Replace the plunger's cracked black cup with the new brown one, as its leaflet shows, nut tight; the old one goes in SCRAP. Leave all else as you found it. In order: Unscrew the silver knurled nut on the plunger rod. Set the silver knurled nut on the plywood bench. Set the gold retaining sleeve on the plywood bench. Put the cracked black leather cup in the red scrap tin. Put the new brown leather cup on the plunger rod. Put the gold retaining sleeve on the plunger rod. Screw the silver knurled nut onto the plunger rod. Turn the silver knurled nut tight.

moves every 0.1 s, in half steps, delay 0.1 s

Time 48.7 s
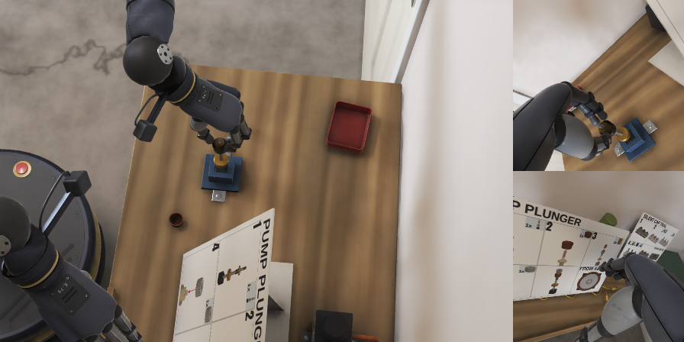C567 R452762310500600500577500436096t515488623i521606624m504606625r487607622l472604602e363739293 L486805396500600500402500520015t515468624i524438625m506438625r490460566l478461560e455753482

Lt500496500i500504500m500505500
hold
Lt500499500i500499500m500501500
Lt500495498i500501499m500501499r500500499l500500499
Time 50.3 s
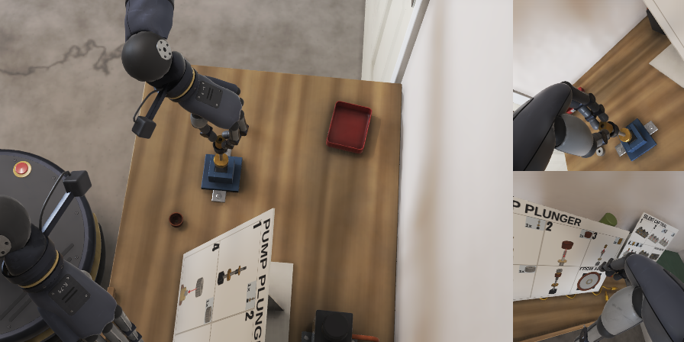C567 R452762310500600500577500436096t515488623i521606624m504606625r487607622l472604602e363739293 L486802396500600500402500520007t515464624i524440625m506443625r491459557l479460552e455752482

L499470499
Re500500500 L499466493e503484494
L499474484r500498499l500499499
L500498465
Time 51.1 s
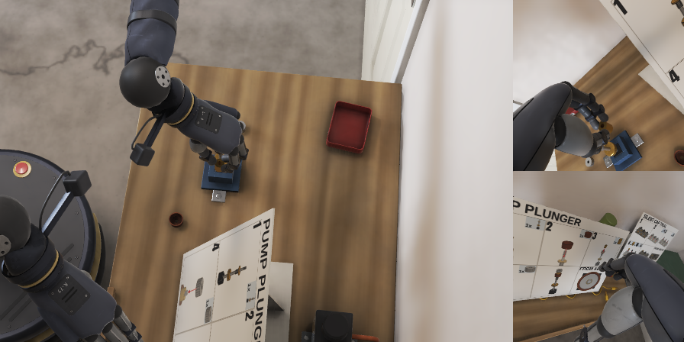C567 R452762310500600500577500436096t515488623i521606624m504606625r487607622l472604602e363739293 L486806381500600501402500520007t515464624i524440625m506443625r490457556l478458551e461753467

L498578448e513530443
L498582459e508530452
L499582469e505530463
L498572480
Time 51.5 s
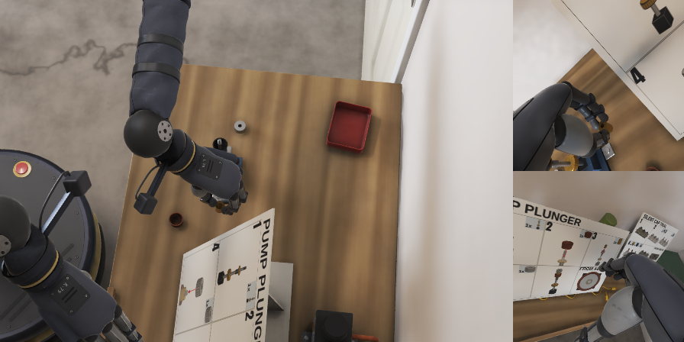C567 R452762310500600500577500436096t515488623i521606624m504606625r487607622l472604602e363739293 L486824371500600501402500520007t515464624i524440625m506443625r490457556l478458551e463760456

L499556490
L500538497
L500526500t500493498i499505499m500503499
L499514501t500498500i500502500m500501500
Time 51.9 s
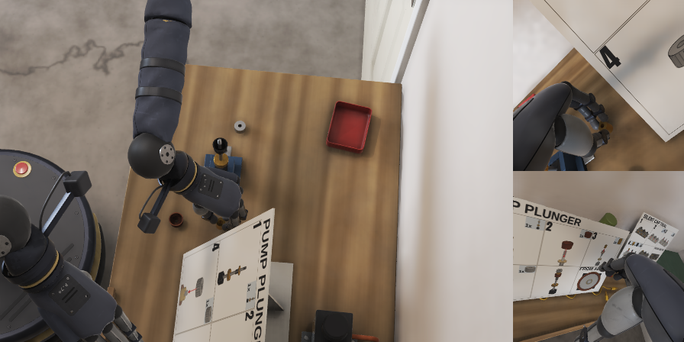C567 R452762310500600500577500436096t515488623i521606624m504606625r487607622l472604602e363739293 L486833370500600500402500520007t515464624i524440625m506443625r490457556l478458551e463764453

L499504501500498500500t500501500i500499500m500499500
L500500500t500502500i500497500m500498500
Lt500503500i500496500m500496500
Lt500504500i500495500m500495500
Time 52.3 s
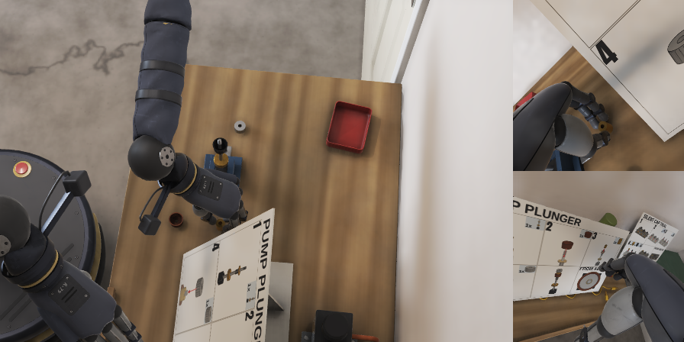C567 R452762310500600500577500436096t515488623i521606624m504606625r487607622l472604602e363739293 L486834370500600500402500519013t515467624i524437625m506440625r490457556l478458551e463765453

Lt500505500m500493500r500502504l500502504
Li500498500l500501503
Lr500502507l501502506
Lr500500504l501501503
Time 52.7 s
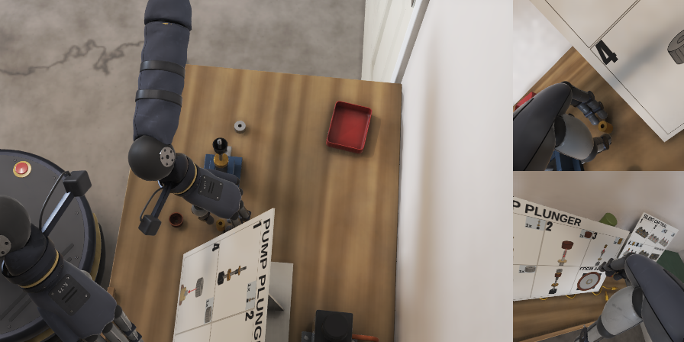C567 R452762310500600500577500436096t515488623i521606624m504606625r487607622l472604602e363739293 L486834370500600500402500519022t515471624i524434625m506434625r490459560l478460554e463765453

L499498499t500501500r500500504l500500502
Lr500500502l500500502
Lr500500502
Lr500500502
Ll500500502
L500490500r500501501
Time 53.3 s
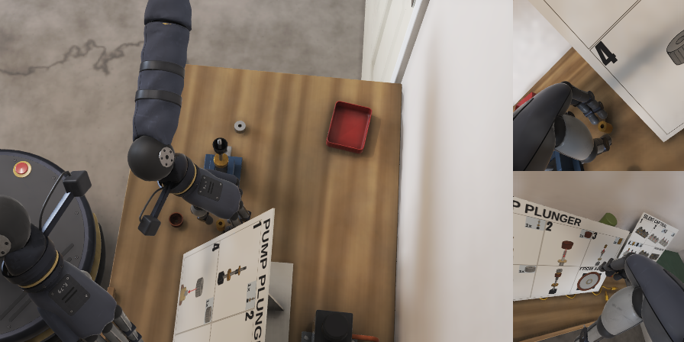C567 R452762310500600500577500436096t515488623i521606624m504606625r487607622l472604602e363739293 L486834370500600500402500519023t515472624i524434625m506434625r490459565l478461558e463764453

L500474500r500501501
L500452506t500502500i500499500m500499500
L501430518l501500500e500468527
L501418534t500503500i500498500m500498500e498456542
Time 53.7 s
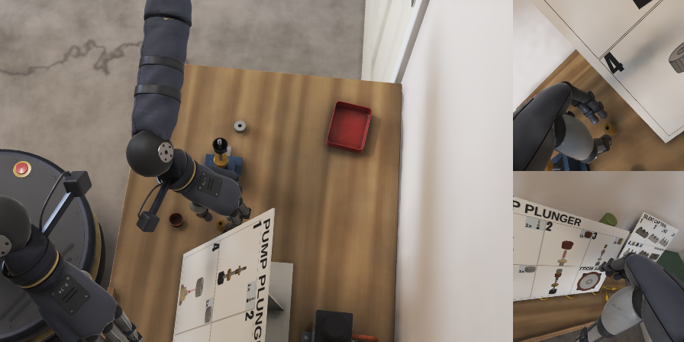C567 R452762310500600500577500436096t515488623i521606624m504606625r487607622l472604602e363739293 L486826371500600500402500519024t515473624i524434625m506434625r490460566l478461559e463760456

L499416547
L499420558t500502500i500497500m500497500
L500424565500502500500
L501436567t500502500m500498500
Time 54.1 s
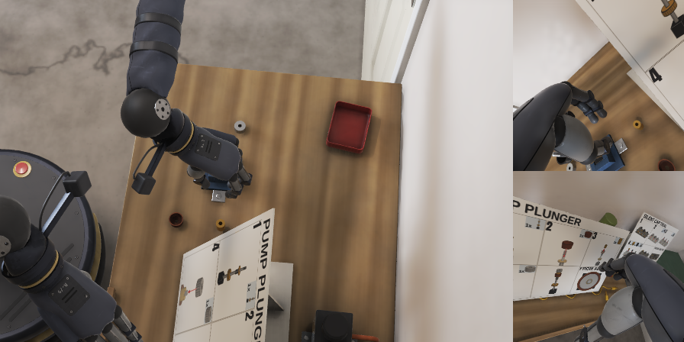C567 R452762310500600500577500436096t515488623i521606624m504606625r487607622l472604602e363739293 L486808382500600500402500519029t515475624i524431625m506431625r490460566l479461559e460753470

L500450562
L500470551i500499500m500499500
L501494534
L499506517
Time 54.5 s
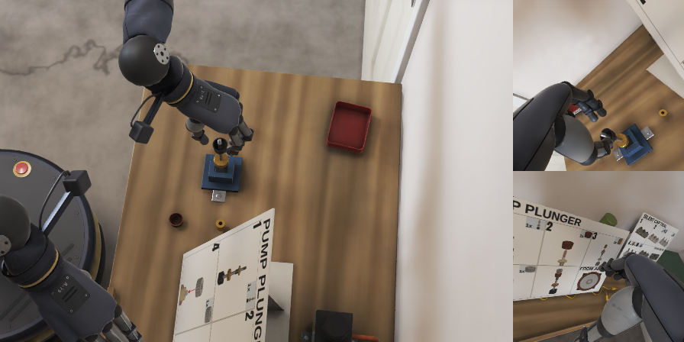C567 R452762310500600500577500436096t515488623i521606624m504606625r487607622l472604602e363739293 L486799394500600500402500520032t514477624i524430625m506430625r490460566l479461559e456751481

L500506506
hold
hold
hold
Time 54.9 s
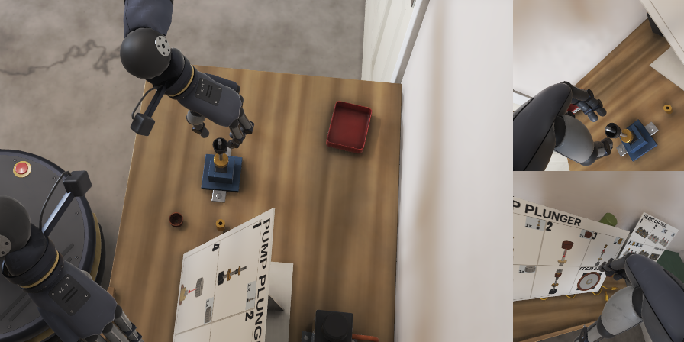C567 R452762310500600500577500436096t515488623i521606624m504606625r487607622l472604602e363739293 L486800396500600500402500520032t514477624i524429625m506429625r490460566l479461559e455751482

L500508500
L500520500
L500528500
L500530500
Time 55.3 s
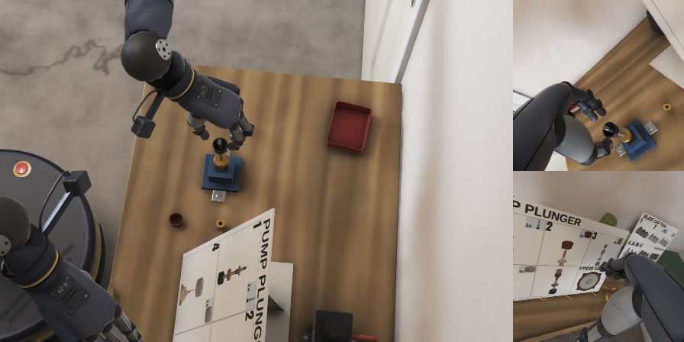C567 R452762310500600500577500436096t515488623i521606624m504606625r487607622l472604602e363739293 L486804396500600500402500520032t514477624i524429625m506429625r490460566l479461559e455752482

L500524500
L499518501
L500510500
hold
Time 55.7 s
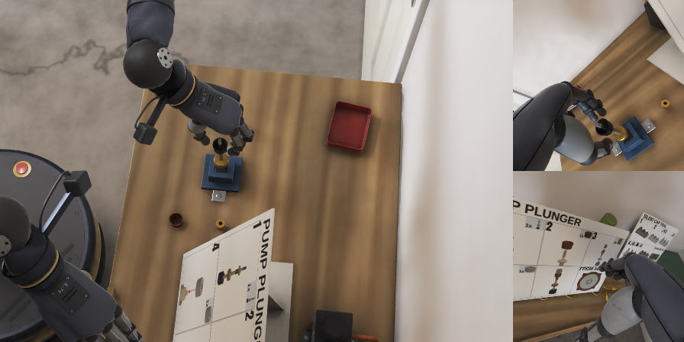C567 R452762310500600500577500436096t515488623i521606624m504606625r487607622l472604602e363739293 L486808396500600500402500520032t514477624i524429625m506429625r490460566l479461559e455753482

hold
Lt501497500i499504500m500504500
Lt501496500i499505500m500505500
Li500505500
Lt500497500i500505500m500505500
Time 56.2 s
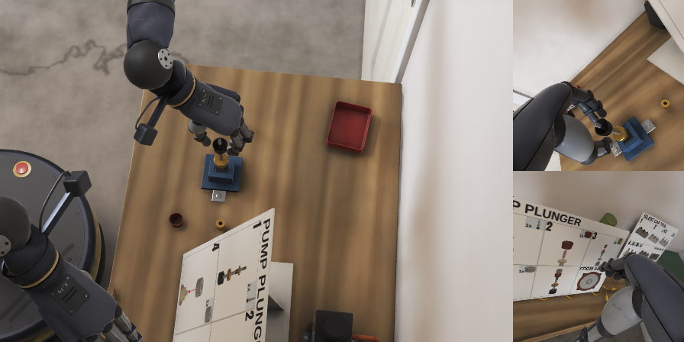C567 R452762310500600500577500436096t515488623i521606624m504606625r487607622l472604602e363739293 L486808396500600500402500520026t515474624i523433625m506433625r490460566l479461559e455753481

Lt500497500i500505500m500505500
hold
Lt500501500i500501500m501500500
Lt500496499i500502499m500501499r500500499
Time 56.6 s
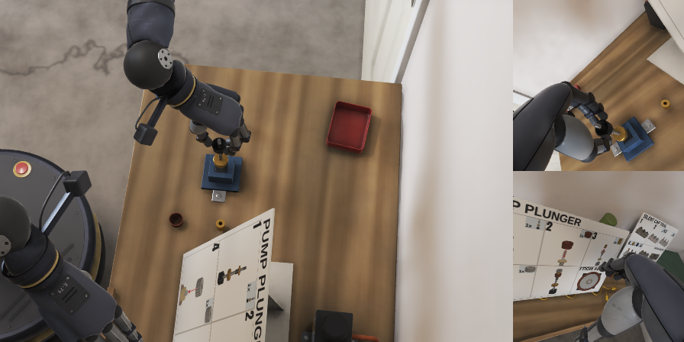C567 R452762310500600500577500436096t515488623i521606624m504606625r487607622l472604602e363739293 L486808396500600500402500520020t515473624i524437626m506438625r490460566l479461559e455753481

Lt501491498i499504499m500503499r500500497l500500497
Lt501489497i499505498m500505498
L499498501r500500497
L499484501t500490498i499506498m500505498r500500497l501500498
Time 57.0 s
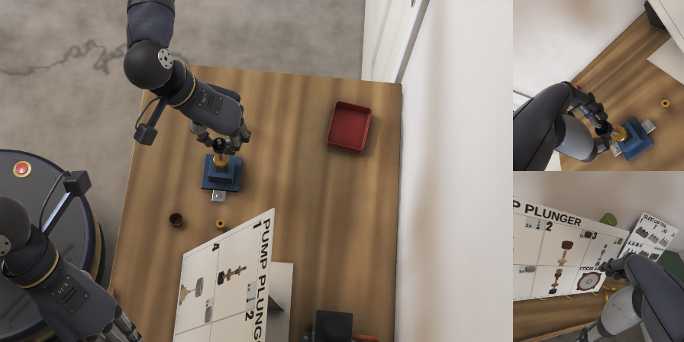C567 R452762310500600500577500436096t515488623i521606624m504606625r487607622l472604602e363739293 L486808396500600500402500520018t516471624i524437625m506438625r490460563l479460557e455753482

L500468500r500500497l501499498
L500458500r500500497l501499498e501484499
L500458500r500500497l500500498e501484499
L515466505500492500500e500488497
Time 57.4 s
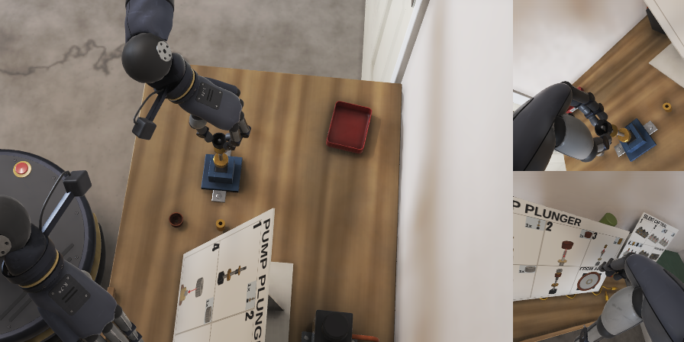C567 R452762310500600500577500436096t515488623i521606624m504606625r487607622l472604602e363739293 L486801396500600500402500520018t515471624i523438625m506438625r490460560l479460555e455751482

L532478511500484500500r500499497l500500498
L553496520500474500500
L568510525500468500500
L575518526500466500500r499499499l500499499
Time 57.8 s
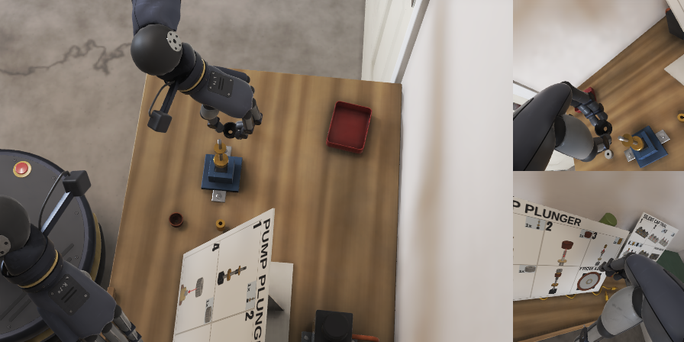C567 R452762310500600500577500436096t515488623i521606624m504606625r487607622l472604602e363739293 L495798399500600500400500505018t515471624i523438625m506438625r491459557l479460552e456750480

L577522528500466500500
L574524528501466499500
L571526528501464499500r500498499l500499499
L571528525499464499500e513504469
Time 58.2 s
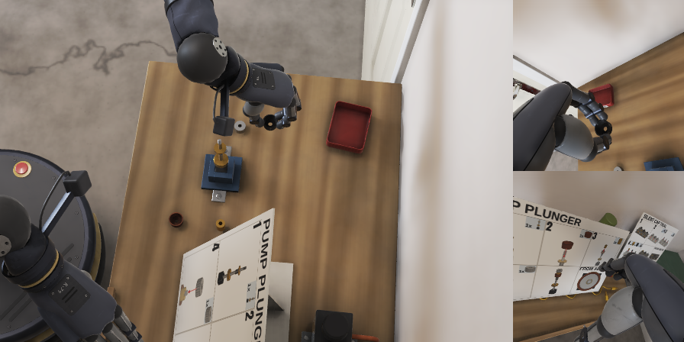C567 R452762310500600500577500436096t515488623i521606624m504606625r487607622l472604602e363739293 L511803405499600500402500479018t515471624i523438625m506438625r490459557l478459552e459752475

L571530525499466499500e515504462
L570534526501466499500e513506461
L567538526501466499500
L567538523501466499500
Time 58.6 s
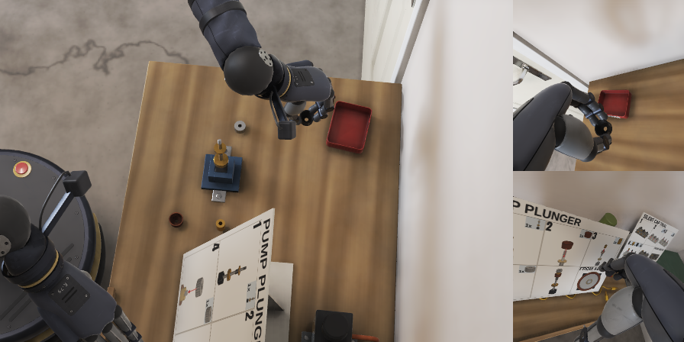C567 R452762310500600500577500436096t515488623i521606624m504606625r487607622l472604602e363739293 L527810411499600500411500454018t515471624i523438625m506438625r490457556l478458551e462754466

L564542523501466499500
L557548521500466497500
L549550518500468497500
L532544511499476499500
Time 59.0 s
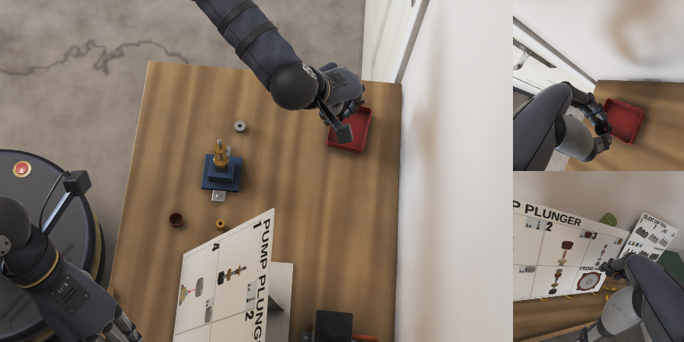C567 R452762310500600500577500436096t515488623i521606624m504606625r487607622l472604602e363739293 L541820416500600500426500432018t515471624i523438625m506438625r490457556l478458551e464759452

L515534505500484500500
L504518502501492499500
hold
hold
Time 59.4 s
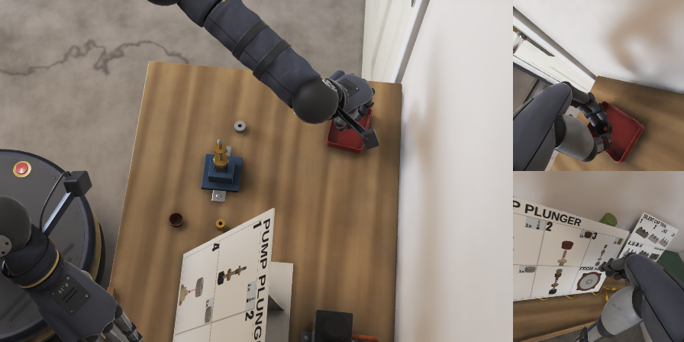C567 R452762310500600500577500436096t515488623i521606624m504606625r487607622l472604602e363739293 L544826417500600500434500425018t515471624i523438625m506438625r490457556l478458551e464762447

L500500500
hold
L500502500
L496510501
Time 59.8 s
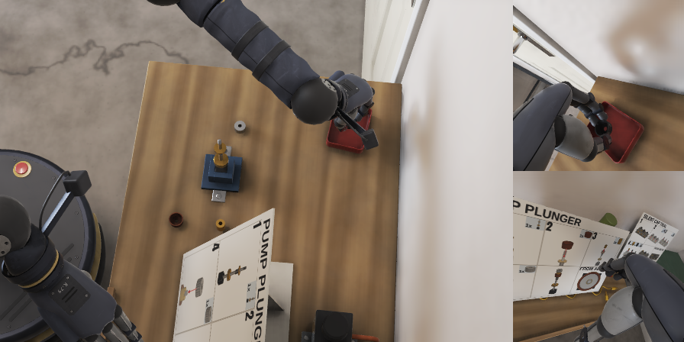C567 R452762310500600500577500436096t515488623i521606624m504606625r487607622l472604602e363739293 L544826417500600500434500425018t515471624i523438625m506438625r490457556l478458551e464762447

L494520503
L494528503
L499532501
L500528500
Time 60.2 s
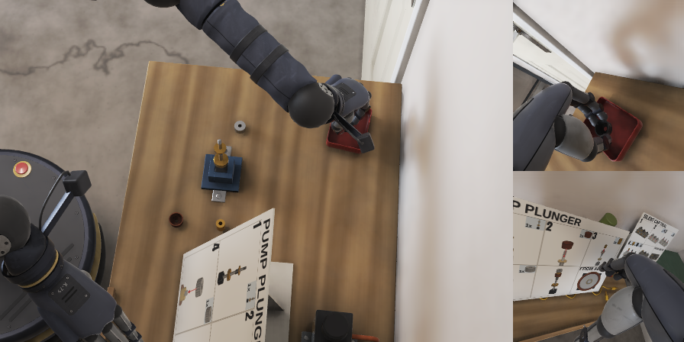C567 R452762310500600500577500436096t515488623i521606624m504606625r487607622l472604602e363739293 L543832418500600500434500425018t515471624i523438625m506438625r490457556l478458551e464765447

L499522499t500492498i500504499m500504499
L499510501500498500500t500497500i500501500m500501500
Lt500501500i500499500m500499500
L500500500500498500500t500502500i500498500m500498500
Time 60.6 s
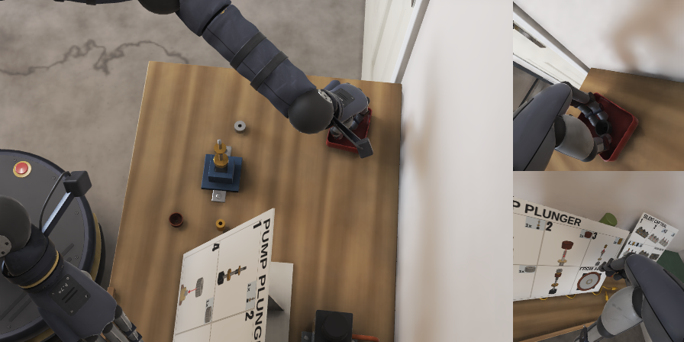C567 R452762310500600500577500436096t515488623i521606624m504606625r487607622l472604602e363739293 L543835418500600500434500425020t515472625i524437625m506437625r490457556l478458551e463766446

Lt500503500i500497500m500497500
hold
Lt500501500m500497500r500500501l500500501
L499496501i500498500r500502504l501502503
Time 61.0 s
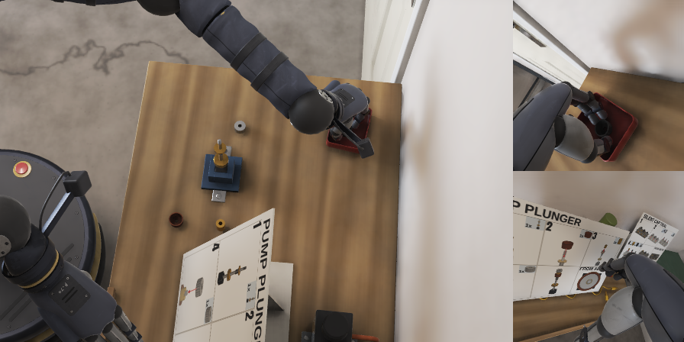C567 R452762310500600500577500436096t515488623i521606624m504606625r487607622l472604602e363739293 L543835417500600500435500424025t515474624i524434625m506434625r490457556l478458551e463766445

L499482501m500498500r500501503l501503504
L499466499r500502506l500501503
L492458494500504500500r500501505l500501502e502472520
L479454489500508500500t500501500i500499500r500500504l500500502
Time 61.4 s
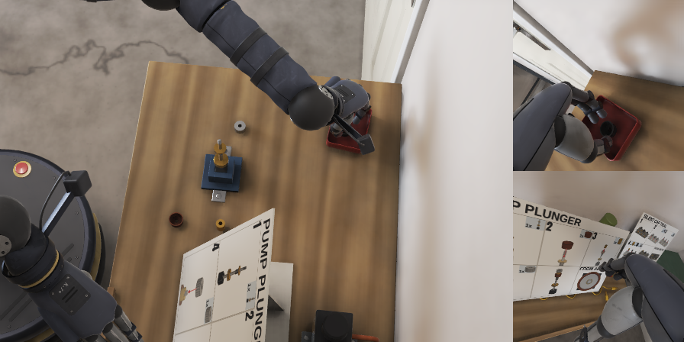C567 R452762310500600500577500436096t515488623i521606624m504606625r487607622l472604602e363739293 L543829417500600500434500425026t515474624i524433625m507432625r490460562l478460555e464763448

L463450480500516500500r500500502
L448446469500524500500m500499500r500500502l500500502
L435444461499528501500
L426446457499528501500r500500502l500500502
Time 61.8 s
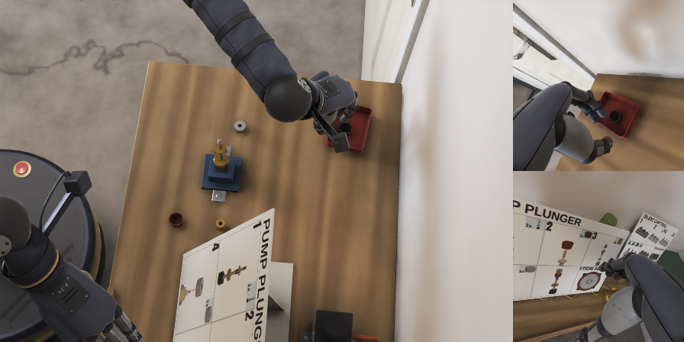C567 R452762310500600500577500436096t515488623i521606624m504606625r487607622l472604602e363739293 L532817411500600500423500437028t515475624i524432625m507432625r490460565l478461557e463757459

L423450454500530500500
L420458451501530501500t500501500i500499500m500499500l501500502e496476522
L417466451500530503500
L415474451500530503500
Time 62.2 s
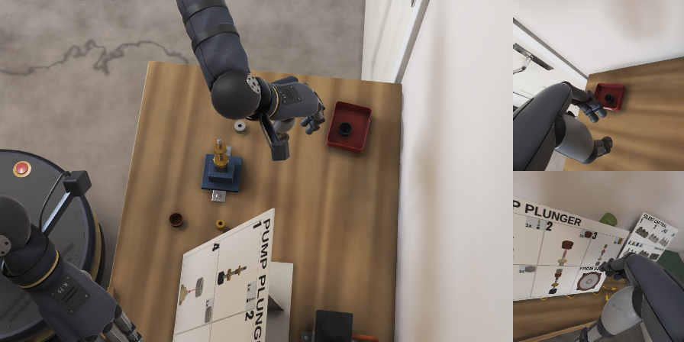C567 R452762310500600500577500436096t515488623i521606624m504606625r487607622l472604602e363739293 L514808400501600500410501455029t515475624i524431625m507431625r490459566l479461559e462753465

L415484448500530503500
L413492446500530500500t500501500
L412504448500530500500
L413514449500530503500i500499500m500499500e504502483
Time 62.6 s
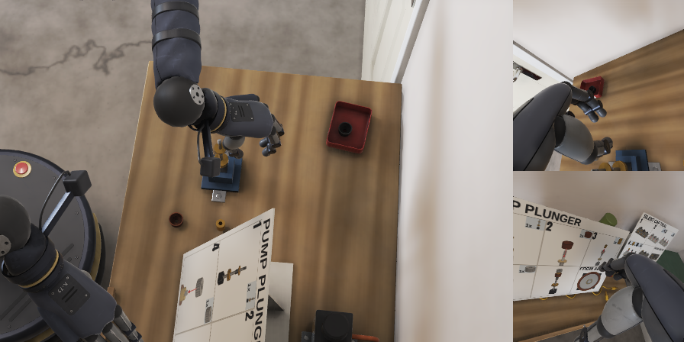C567 R452762310500600500577500436096t515488623i521606624m504606625r487607622l472604602e363739293 L495806389501600500403501477030t515476624i524431625m507430625r490459566l479461559e462753464

L416524449500530503500e505504476
L417534451500530500500e506512471
L422544452500530500500e506520471
L428552457500528503500t500501500
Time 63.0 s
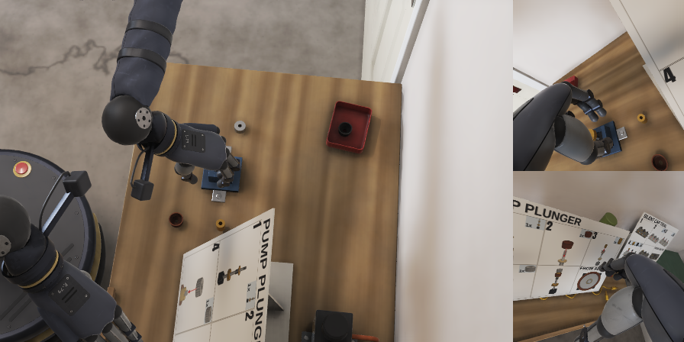C567 R452762310500600500577500436096t515488623i521606624m504606625r487607622l472604602e363739293 L477813378501600500400501500031t515476624i524430625m507430625r490459566l479461559e463755458

L439560466500526503500
L455560474500524500500
L472550484500518500500
L486536494499512501500
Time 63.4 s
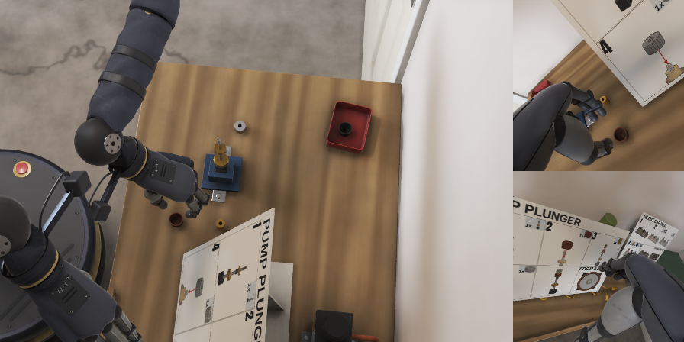C567 R452762310500600500577500436096t515488623i521606624m504606625r487607622l472604602e363739293 L467826372500600501401500517032t514477624i524430625m507430625r490459566l479461559e464762453

L496518498
L500504500
hold
hold
L500510500
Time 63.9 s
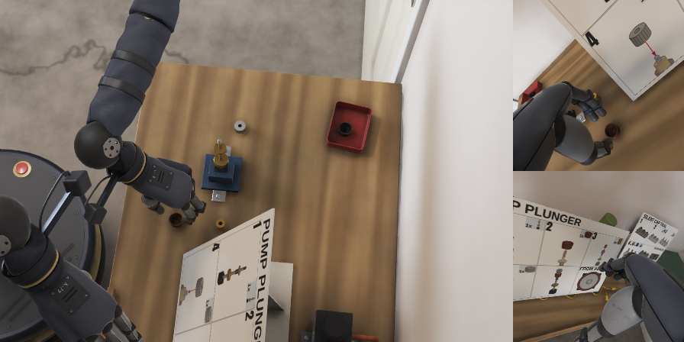C567 R452762310500600500577500436096t515488623i521606624m504606625r487607622l472604602e363739293 L466828372500600500402500520032t514477624i524430625m507430625r490459566l479461559e463763453

L501520501
L500528503e499506496
L499530501
L500524500
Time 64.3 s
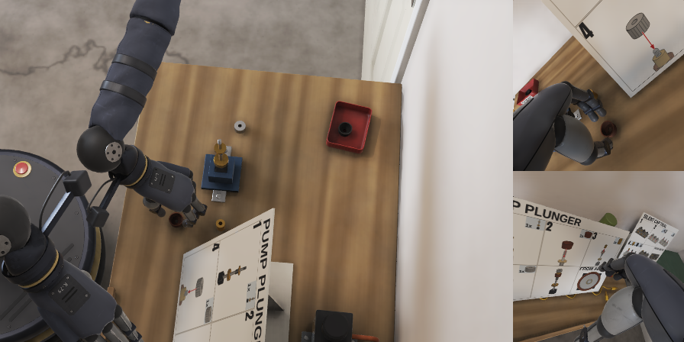C567 R452762310500600500577500436096t515488623i521606624m504606625r487607622l472604602e363739293 L466833372500600500402500519032t514477624i524430625m507430625r490459566l479461559e463765453

L500518500
L500510500
hold
hold
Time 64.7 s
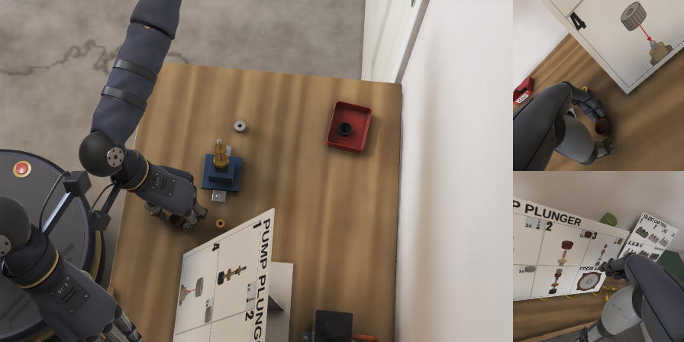C567 R452762310500600500577500436096t515488623i521606624m504606625r487607622l472604602e363739293 L466836372500600500402500519032t514477624i524430625m507430625r490459566l479461559e463766452

Lt501496500i500504500m500505500
Lt501495500i500505500
Li500505500m500505500
Lt500496500i500505500m500506500
Lt500496500i500504500
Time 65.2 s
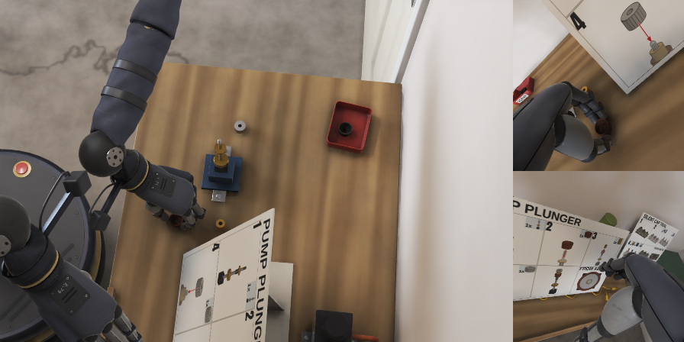C567 R452762310500600500577500436096t515488623i521606624m504606625r487607622l472604602e363739293 L466836372500600500402500519022t515472624i524435625m507435626r490459566l479461559e463766452

hold
Lt500497499i499501499m500501499
Lt500492498i499503499m499503498r500500498l500500498
L500496500t501489496i499505498m499505497r500500497
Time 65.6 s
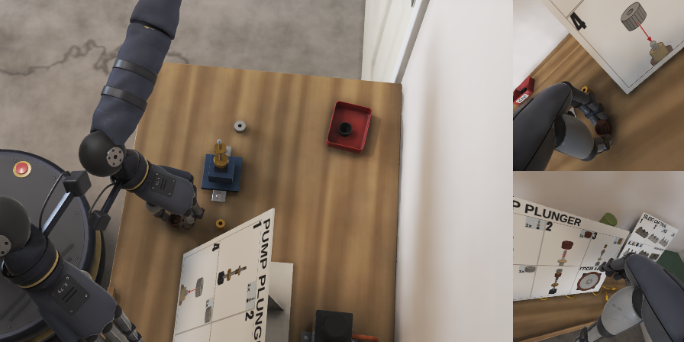C567 R452762310500600500577500436096t515488623i521606624m504606625r487607622l472604602e363739293 L466836372500600500402500519019t515471624i524437625m506437625r490459566l479461559e463766452

L500480500t501490497l501500497
L503458503t500490497i499506498m500506498r500500497
L512432516r500500497l501500498
L523414528i499505499l500500498e499456544
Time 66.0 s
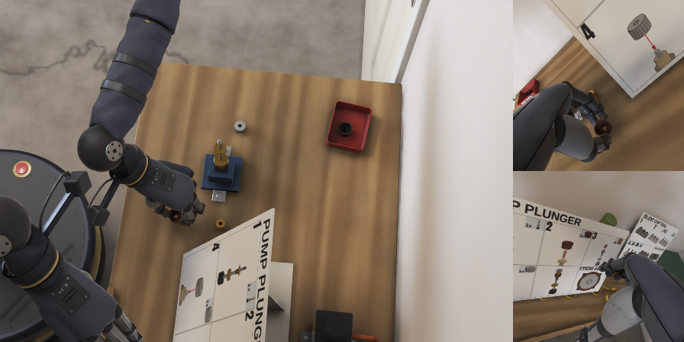C567 R452762310500600500577500436096t515488623i521606624m504606625r487607622l472604602e363739293 L468827373500600500402500519017t515470624i524438625m506438625r490460562l479461556e463762455

L533410540t500493499i500503500m500503499r500500497l500500498e495450554
L540412547m500504499l500500498e488454562
L543418553i500504499r500500497l500500498
L545424556l500499498
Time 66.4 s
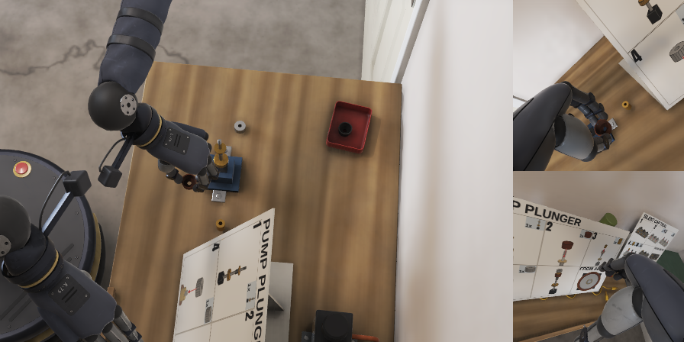C567 R452762310500600500577500436096t515488623i521606624m504606625r487607622l472604602e363739293 L476808383500600500402500519018t515470624i524437626m506438625r491460559l479460554e461752469

L547434555
L543448550t500492498i499503499r499499498l500499499
L532474538
L520496525
